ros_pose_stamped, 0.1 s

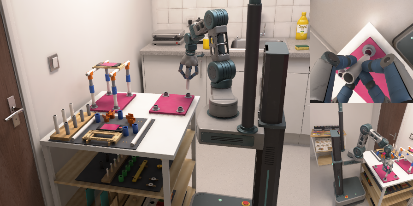R 321 -443 952, 13 -15 -98, 0 99 -15, 11, tips 0 -25 158, 13 0 153, 0 5 148, -13 0 154. Base. Camera -64 1465 1578, 28 -88 -38, -96 -29 -6
pose: {position: {x: 0.3213, y: -0.4433, z: 0.9520}, orientation: {x: -0.005, y: 0.995, z: -0.075, w: 0.065}}
gripper: {position: 0.0111}
thumb: {thumb_x: 0.0000, thumb_y: -0.0251, thumb_z: 0.1582}
index: {index_x: 0.0128, index_y: 0.0000, index_z: 0.1527}
middle: {middle_x: 0.0000, middle_y: 0.0050, middle_z: 0.1482}
ring: {ring_x: -0.0132, ring_y: 0.0000, ring_z: 0.1535}
base: {forward: 0.0000, left: 0.0000, turn_left: 0.000}

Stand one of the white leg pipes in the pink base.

pose: {position: {x: 0.3215, y: -0.4385, z: 0.9415}, orientation: {x: -0.009, y: 0.992, z: -0.111, w: 0.057}}
gripper: {position: 0.0004}
thumb: {thumb_x: 0.0000, thumb_y: 0.0011, thumb_z: 0.1442}
index: {index_x: -0.0101, index_y: 0.0000, index_z: 0.1381}
middle: {middle_x: 0.0000, middle_y: -0.0089, middle_z: 0.1392}
ring: {ring_x: 0.0096, ring_y: 0.0000, ring_z: 0.1376}
